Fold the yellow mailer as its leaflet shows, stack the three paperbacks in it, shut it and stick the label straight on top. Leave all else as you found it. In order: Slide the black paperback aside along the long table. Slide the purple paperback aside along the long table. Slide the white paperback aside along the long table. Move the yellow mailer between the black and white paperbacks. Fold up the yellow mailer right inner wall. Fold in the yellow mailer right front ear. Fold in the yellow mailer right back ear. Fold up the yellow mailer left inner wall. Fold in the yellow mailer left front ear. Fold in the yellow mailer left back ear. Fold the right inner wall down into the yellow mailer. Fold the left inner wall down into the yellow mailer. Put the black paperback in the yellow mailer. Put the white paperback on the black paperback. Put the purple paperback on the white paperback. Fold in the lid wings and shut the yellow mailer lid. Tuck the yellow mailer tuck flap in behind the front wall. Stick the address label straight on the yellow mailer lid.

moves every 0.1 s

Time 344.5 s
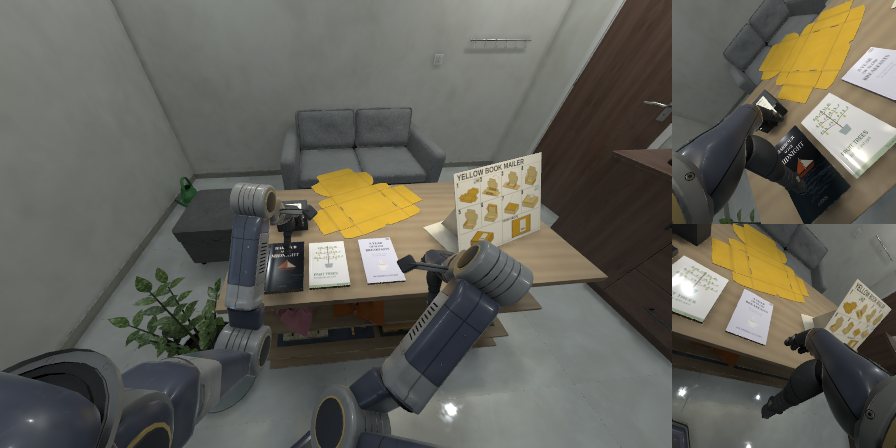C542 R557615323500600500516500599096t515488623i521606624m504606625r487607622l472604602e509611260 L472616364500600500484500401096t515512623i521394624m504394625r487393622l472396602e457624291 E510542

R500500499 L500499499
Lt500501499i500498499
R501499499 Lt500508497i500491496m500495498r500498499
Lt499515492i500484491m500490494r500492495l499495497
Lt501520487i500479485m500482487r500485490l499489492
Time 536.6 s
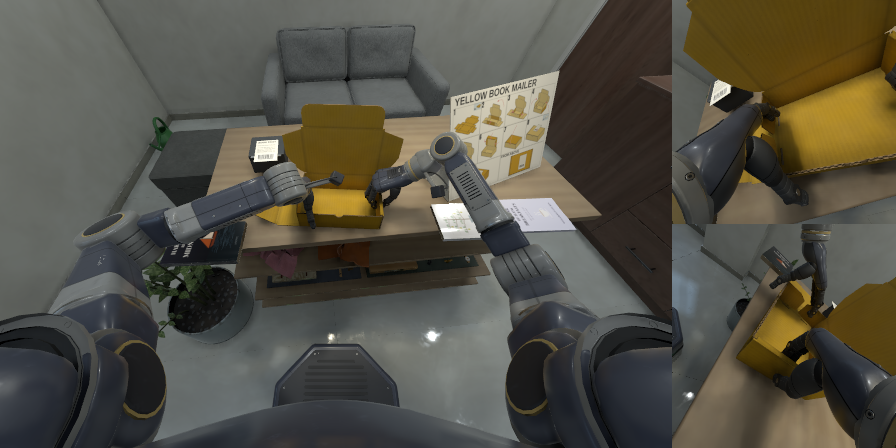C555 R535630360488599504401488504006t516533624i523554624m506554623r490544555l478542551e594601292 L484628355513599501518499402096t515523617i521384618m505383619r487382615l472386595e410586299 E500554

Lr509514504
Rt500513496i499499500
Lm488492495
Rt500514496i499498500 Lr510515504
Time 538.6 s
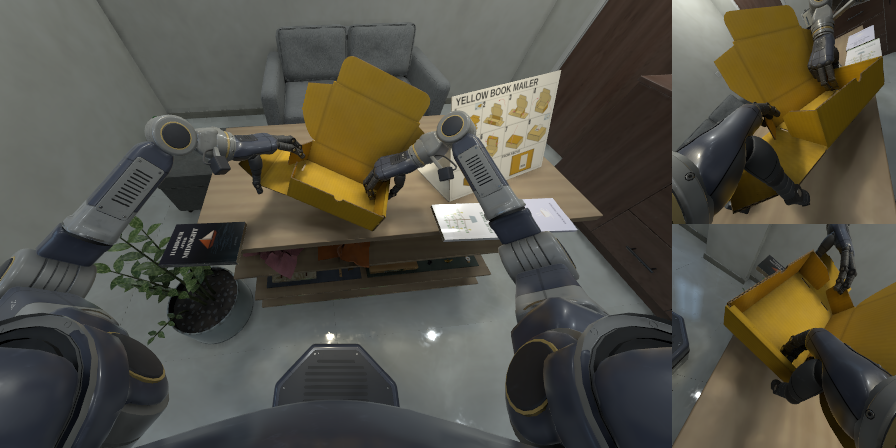C555 R535619358489599500401489505031t515523624i524570625m506569625r490541562l478540556e596595294 L468599359528595513428530438096t517524617i521384618m503378617r487387617l472386595e391584278 E500554

R490475504500508502500r500499507l500500502 L488491503509525497500m487497497r515507501
R480482509501516504500l500500503 L490493501507521497500m487501498r516507501
R474493511501519504500l500500503 L494495499504515498500t494499500m488504499r516505500
R470504509501519504500t500502500m500499500r500500498l501499502 Lt500499500m504507503r498494498
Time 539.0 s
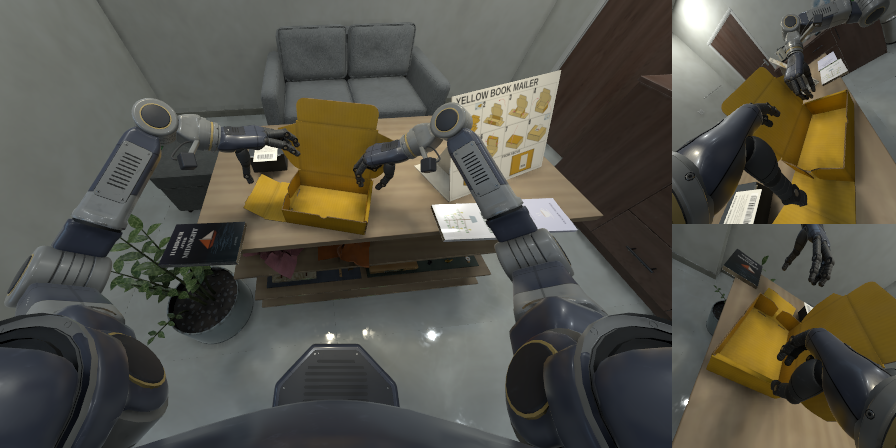C555 R525611362486599504405485527032t515523624i524569625m506570625r490540569l478540560e595594295 L464595360536592513414538467096t513523617i521384618m493375614r497394619l472386595e394586281 E500554

R475518506501514503500t500503500r500500497e492513496 Lt502500500m508508505r493491498
R483530502500507502500t501512497i499496499m500494498r500500497l500500498e493514494 Lm507507505r493491498
R489533500t500504500i500497500m500495500l500500499 Lm505505503r495492497
R492530500t500502501i500496501 Lm503503501r497495497
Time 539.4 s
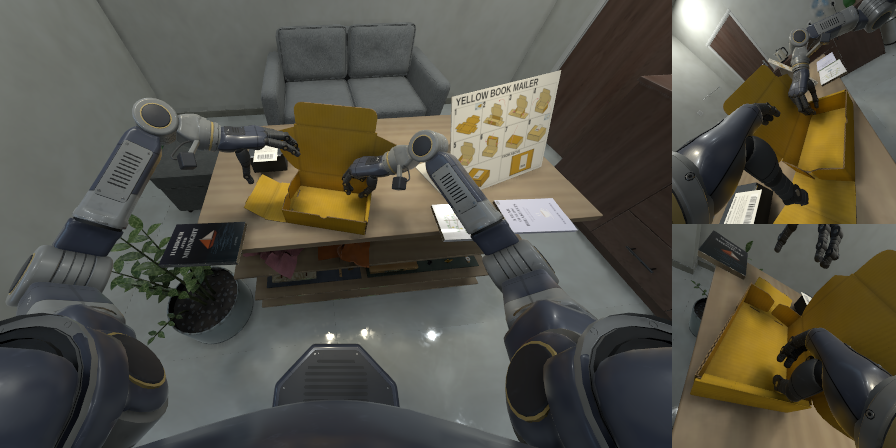C555 R518622364484599505409483537020t515531623i523567624m506565624r490540566l479539559e591601293 L464595360536592513414538467096t515523617i521384618m502382619r490385617l472386595e395586282 E500554

R494525499i500493501m500497501l500500501
R495520499t500502500i500496500m500496500
R497515499501500500500t500504500i500495500m500496500
R498512499t501509498i500496499m500496499r500501499l500500499
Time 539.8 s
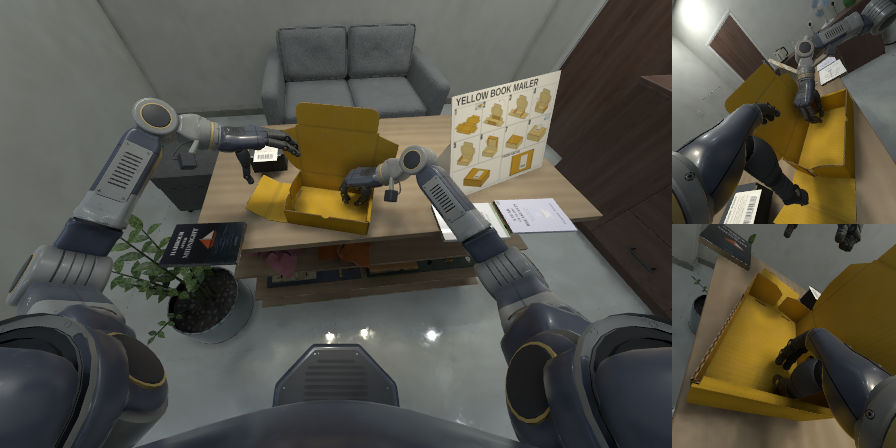C555 R516632364484599506409483537013t515533624i524560625m506560625r490540566l479539560e589605291 L464595360536592513414538467096t515523617i521384618m504383619r488383615l472386595e395586282 E500554

R499511499t502519494i499491497m500492496r500500497l500500497
R500512499t502524490i498488495m500489494r500500497l501500497
R500511499t501514494i499493497m500493497r500500497l501501497
R500512499t499487505i501505503m500506504r500500499l501500500
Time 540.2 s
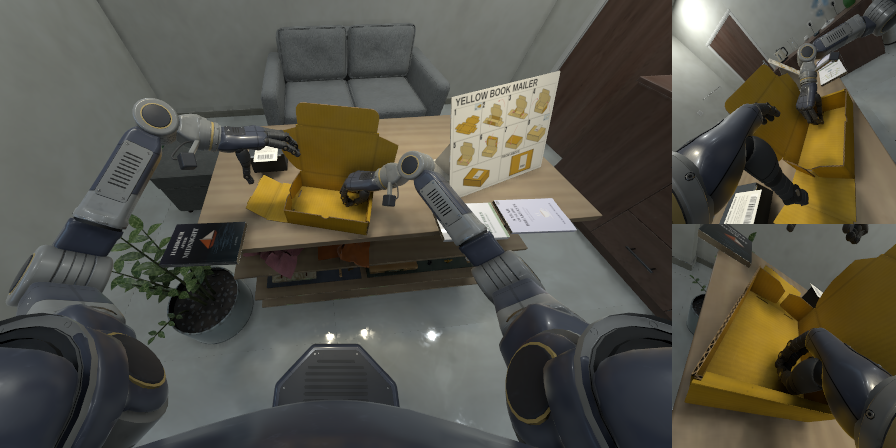C555 R515635365483598507409482537000t516547620i523554623m506553622r490540562l479540556e588607291 L464595360536592513414538467096t515523617i521384618m504383619r488383615l472386595e395586282 E500554

R501513498t499487505i501506503r500501503l500500502
Rt498485505i501508504
Rt498482505i501509503m501505502r500500502l500500502
Rt498480505i501510503m501505502r500500501
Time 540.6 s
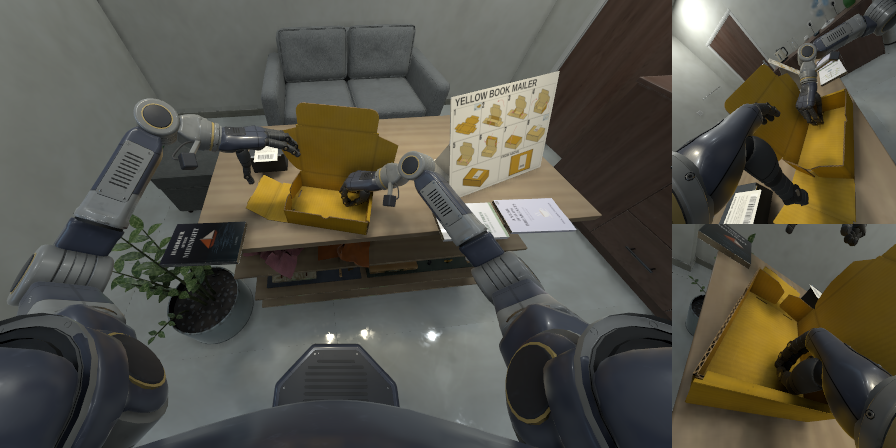C555 R515635365482598507409481537000t516545620i523555624m506557624r490540565l479540559e588607291 L464596361536592513414538467096t515523617i521384618m504383619r488383615l472386595e395586283 E500554

Rt498478506i501511503m501505502
Rt498476506
Rt498474506i502510503m500504502
Rt498473507 L501500502
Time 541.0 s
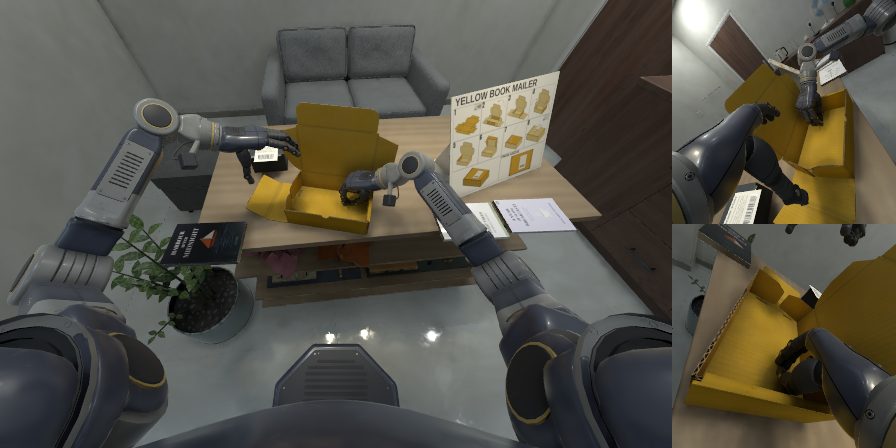C555 R515635365482598507409481537001t516544621i524561626m507560625r490541566l479540559e588607291 L464596361536592513414538467096t515523617i521384618m504383619r488383615l472386595e395586283 E500554

Rt498471506i501505501
Rt498469506i500499499
R502516498t498467505i499495498m500498499 L501500500
Rt498466505i499495498
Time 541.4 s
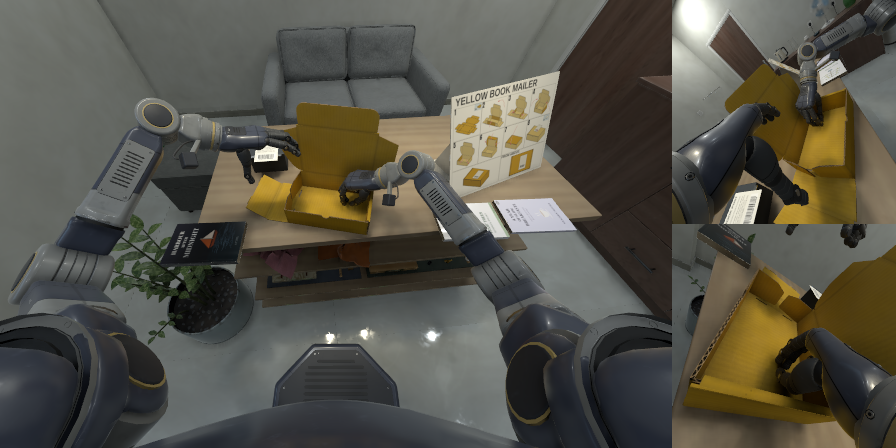C555 R515634365482598507409481537005t516543622i524563626m507562626r490541566l479540559e588607291 L464596361536592513414538467096t515523617i521384618m504383619r488383615l472386595e395586283 E500554

Rt498465505i499496499
Rt499464505i500498500 Lt500499501i501502502m500501501r500503502
Rt499463505 Lt500496503i502505504m501504503r499526504l501512508
Rt499462504 Lt500492505i502510506m502508505r500566486l504546511
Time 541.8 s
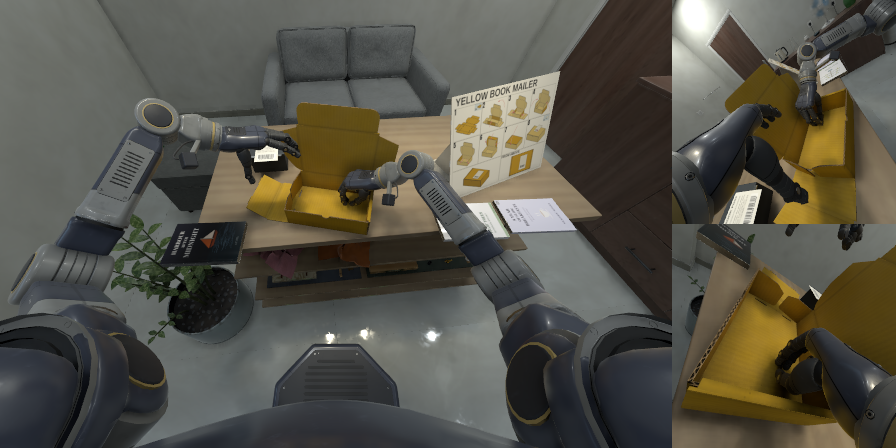C555 R514634365482598507409481537004t516541623i524560625m507560625r490541566l479540559e588607291 L464596361536592513414538467096t515520619i522387621m505385621r487403619l472395601e395586283 E500554

Rt498461504 Lt500490505i502509505m502509505r502567461l507570487
Rt498460503 Lt500493503r503541450l506557458
Rt498459503 Lr502512471l504525459
Rt499459503 Lr501502491l501503478
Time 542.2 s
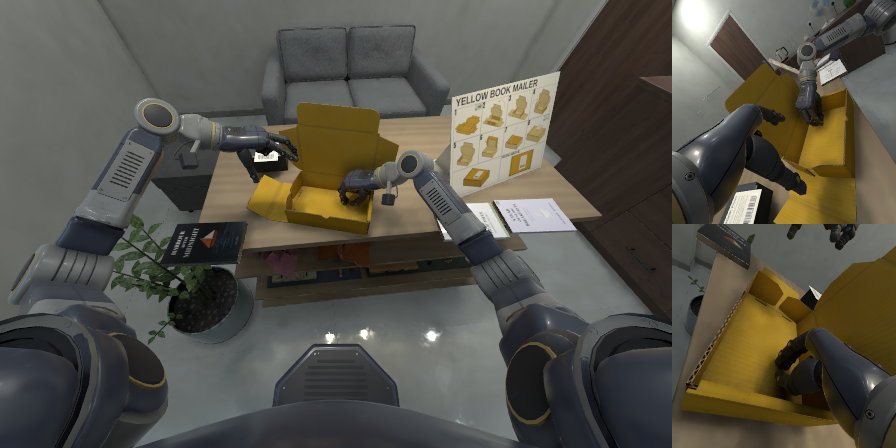C555 R514634365482598507409481537005t515540623i524560625m507560625r490541566l479540559e588607291 L464596361536592513414538467096t515512623i524396625m506393625r490460571l479462565e395586283 E500554

Lr500500498l501500496
L500500501t500499500i500501500m500501500r500500496l500499497
L495501505501499498500t500491502i500504501m500505501l500499497
L489502509502499496500t500496501i500503500m500506500r500500497
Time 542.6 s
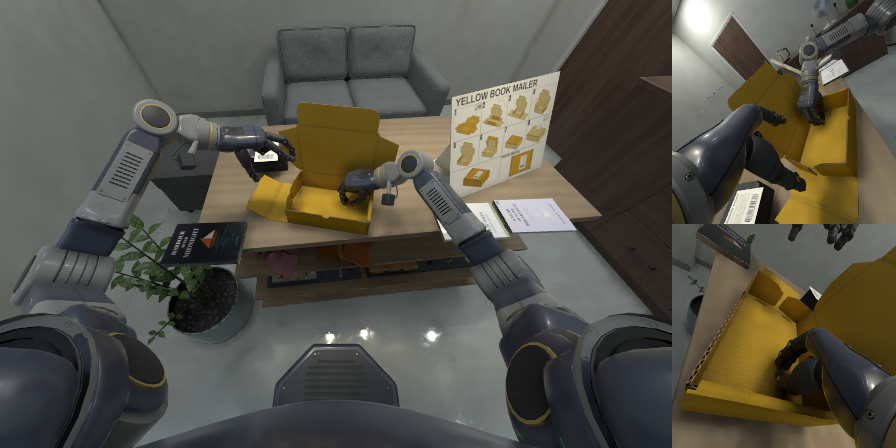C555 R514634365482598507409481537005t515540623i524560625m507560625r490541566l479540559e588607291 L462596362538591514415541467093t515507624i523402627m506396626r490460567l479461560e395587283 E500554

L485504511502499495500t500497501m500505500
Rt500460503 L484505511502499494500t500493501m500502500
L483505512503499494500t500499500i501493498m500501500e501506497
L482506512503498494500t500497499i501501498m500505500
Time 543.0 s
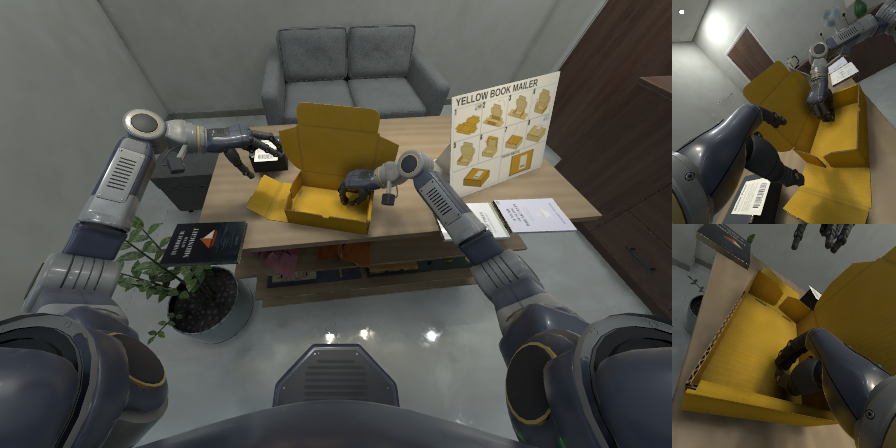C555 R514634365482598507409481537005t516540622i524560625m507560625r490541566l479540559e588606291 L454598368546587519420550467088t515503625i524402627m506400625r490460566l479461559e397590282 E500554

L481508512503498494500t500498499i500504498
L482510511503499493500t500496500i500507499m500505500
L483512509503499493500t500495500m500505500
L484515507503499493500t500495500i500505500m500505500
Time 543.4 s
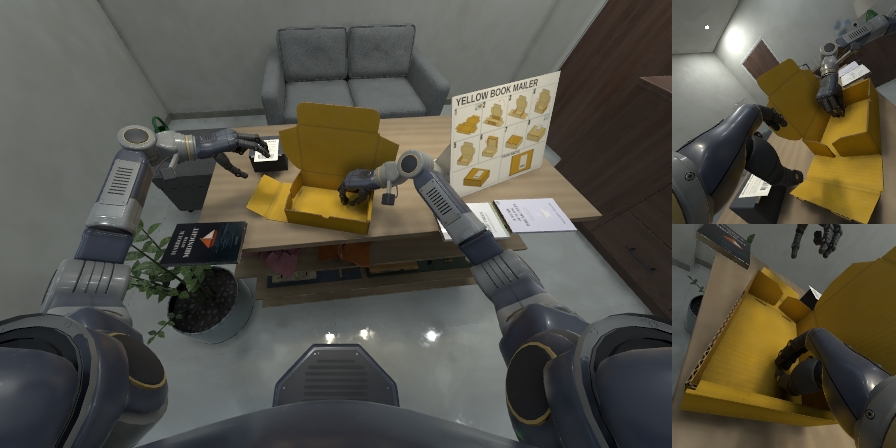C555 R514634365482598507409481537005t516540622i524560625m507560625r490541566l479540559e588606291 L446602372555580524426560468075t515498624i524409626m506407625r490460566l479461559e399594281 E500554

L485517505503500493500t500495500m500505500
L486518503503500494500t500495500i500504500m500505500
L488519502503500494500t500495500i500505500m500505500
L489519502502500495500t500495500i500505500m500505500
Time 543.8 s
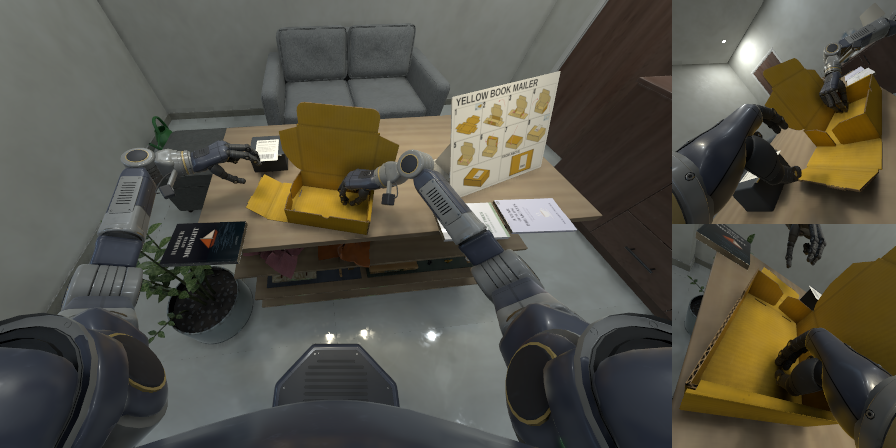C555 R514634365482598507409481537005t516540622i524560625m507560625r490541566l479540559e588606291 L440611373563573527433569471063t515492624i524415625m506414625r490460566l479461559e402599281 E500554

L490517502502500495500t500496500i500505500m500505500e504501503
L491515501502500495500t500496500i500505500m500505500
Rt500459503 L492514501502500496500t500496500i500505500m500505500
L493513501502500497500t500496500m500505500
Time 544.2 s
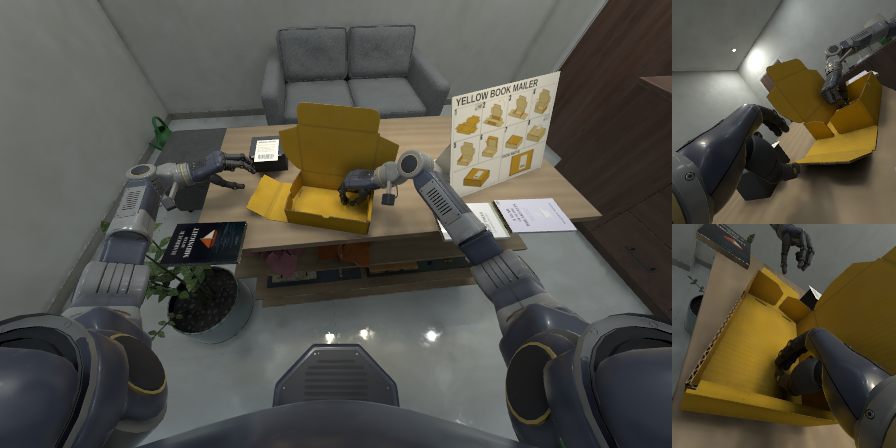C555 R514634365482598507409481537005t516540622i524560625m507560625r490541566l479540559e588606291 L435617374568567530439574473052t515487624i524422625m506420625r490460566l479461559e404599283 E500554

L494511501501500497500t500496500i500502500m500502500
L497512500501500497500t501487499i500507499m500506499r500499498l500500498
Rt501460503 L502519499t500499500i500501500m500501500r500499500l500500501
L509523499i500498500r500500501l500500501
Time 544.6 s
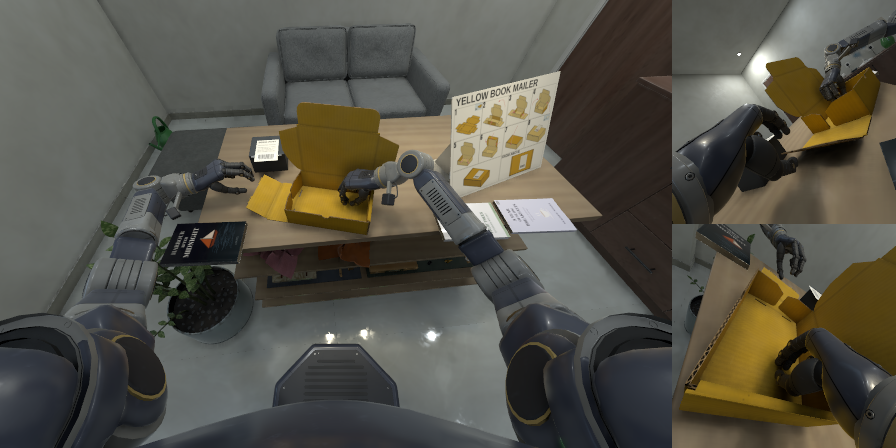C555 R514634365482598507409481537006t516539622i524560625m507560625r490541566l479540559e588606291 L435625374570564531441577475041t515481624i524425625m506424625r490459565l479461559e407600285 E500554

L519517497
L526510495
L530504494e503515485
L529499494
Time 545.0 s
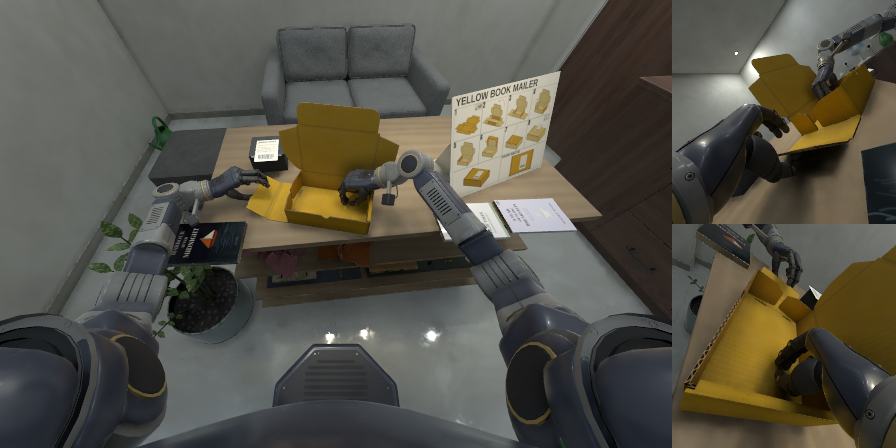C555 R514634365482598507409481537005t516539622i524560625m507560625r490541566l479540559e588607291 L446629372570564530441577474047t515484624i524423625m506423625r490460566l478461560e409606281 E500554

L523490495500501499500
L517482497501503498500t500501500i500499500m500498500
L516477497501506497500
Rt500460503 L519474496501508496500t500501500i500498500
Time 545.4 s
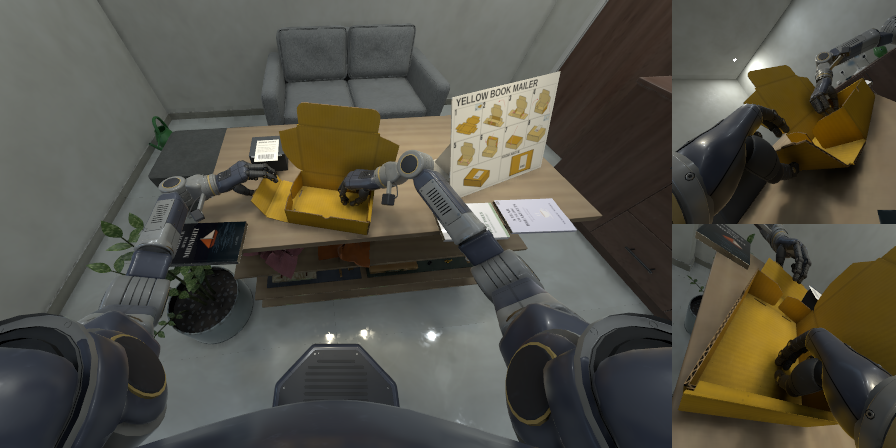C555 R515634365482598507409481537007t516538622i524560625m507560625r490541566l479540559e588607291 L453620370574562527442579479051t514487624i524422625m506421625r490460566l478461560e410608279 E500554

L523475495502511494500t501499500i500499500
L525478495502513493500
Rt500465503 L525484496501513494500t501496500
Rt500468503 L525489496501513496500i500501500m500501500e509488520
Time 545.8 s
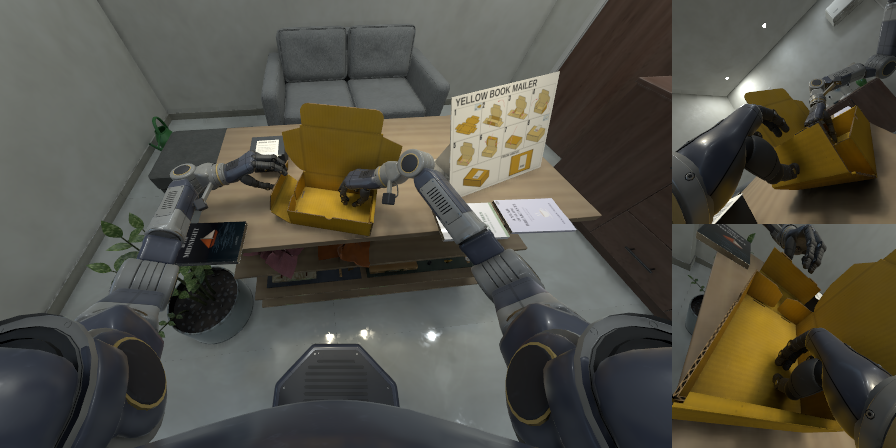C555 R515633365483598507409481537013t516532623i524559625m507560625r490541566l479540559e588606292 L463611368583554513447584492052t514487624i524421625m506421625r490460566l478461560e413605287 E500554

Rt499470503 L524495496500512498500t501492500i500503500m500503500r500500498l501500499
Rt499471503 L520499497499509499500t501499500i500501500m501500500r500500499l501500500
Rt499472503 L512501499500505500500i500499500m500499500
Rt499473503 L498502502500498501500i500499500m500499500r500500501
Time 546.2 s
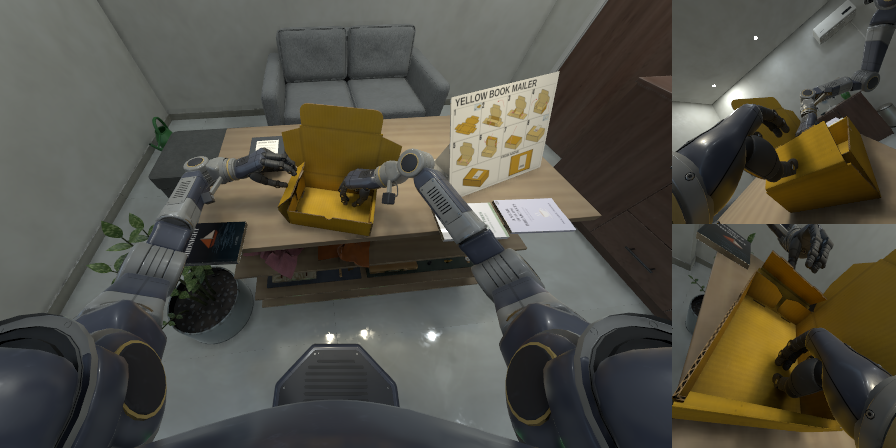C555 R515633365483598507409482537012t516533624i524559625m507560625r490541566l479540559e588606292 L469610366585553504447585498045t515481624i524422625m507422625r490460565l479461559e416601293 E500554

L474503506499488503500m500501500
Rt498473502 L453503510499481506500t500504501m500501500
L443503512499480506500e476500478
Rt497474502 L446507512498483506500t500499500e480495485
